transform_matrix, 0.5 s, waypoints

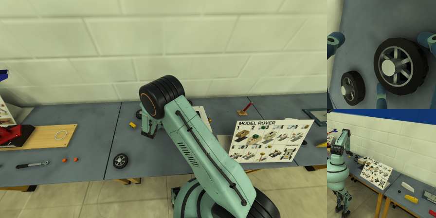R 521 214 40, 72 -19 -67, -64 18 -75, 115, tips 0 -66 147, 57 33 147, -57 32 147. Base. Camera 44 205 767, 62 -4 -78, -7 -100 0
matrix: -0.262 -0.641 0.722 0.521 -0.965 0.179 -0.191 0.214 -0.007 -0.746 -0.666 0.040; gripper: 0.115; thumb: 0.000 -0.066 0.147; index: 0.057 0.033 0.147; middle: -0.057 0.032 0.147
base: 0.000 0.000 0.000

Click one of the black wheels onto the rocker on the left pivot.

matrix: -0.261 -0.640 0.723 0.521 -0.965 0.180 -0.190 0.214 -0.008 -0.747 -0.665 0.039; gripper: 0.089; thumb: 0.000 -0.053 0.147; index: 0.045 0.026 0.147; middle: -0.045 0.026 0.147
